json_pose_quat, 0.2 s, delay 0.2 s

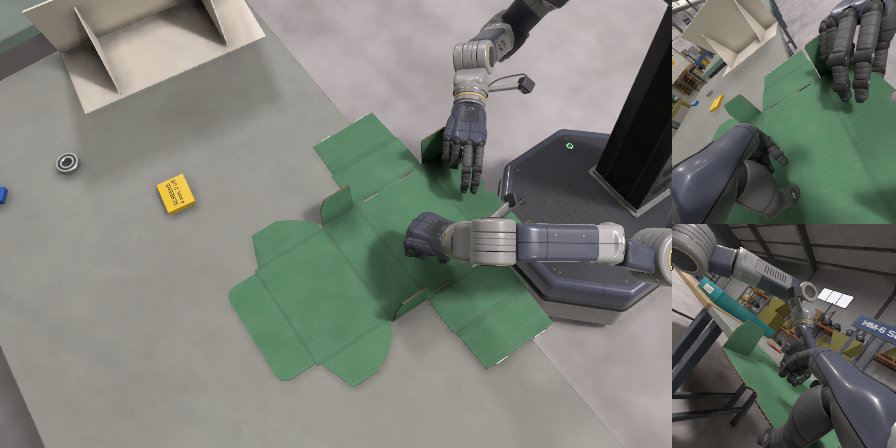R 465 -25 819, 46 49 -75, 51 54 67, 68, tips 19 3 125, 24 86 126, 7 86 125, -10 40 66, -21 39 60. L 609 50 818, 2 0 -100, -22 98 -1, 16, tips 16 -26 124, 15 -70 126, 7 -44 74, -10 -40 66, -21 -39 60. Base. Camera 978 466 1989, -20 -42 -88, -83 56 -8
{"right": {"position": [0.465, -0.025, 0.819], "rotation": [0.131, 0.346, 0.868, 0.332], "gripper": 0.068, "thumb": [0.019, 0.003, 0.125], "index": [0.024, 0.086, 0.126], "middle": [0.007, 0.086, 0.125], "ring": [-0.010, 0.040, 0.066], "little": [-0.021, 0.039, 0.060]}, "left": {"position": [0.609, 0.050, 0.818], "rotation": [0.009, -0.112, 0.994, -0.004], "gripper": 0.016, "thumb": [0.016, -0.026, 0.124], "index": [0.015, -0.070, 0.126], "middle": [0.007, -0.044, 0.074], "ring": [-0.010, -0.040, 0.066], "little": [-0.021, -0.039, 0.060]}, "base": [0.000, 0.000, 0.000]}

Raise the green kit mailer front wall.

{"right": {"position": [0.486, -0.032, 0.847], "rotation": [0.141, 0.413, 0.852, 0.288], "gripper": 0.096, "thumb": [0.010, -0.014, 0.122], "index": [0.024, 0.106, 0.125], "middle": [0.007, 0.107, 0.125]}, "left": {"position": [0.606, 0.050, 0.798], "rotation": [0.002, -0.112, 0.994, 0.000], "gripper": 0.022, "thumb": [0.020, -0.023, 0.126], "index": [0.015, -0.075, 0.126]}}
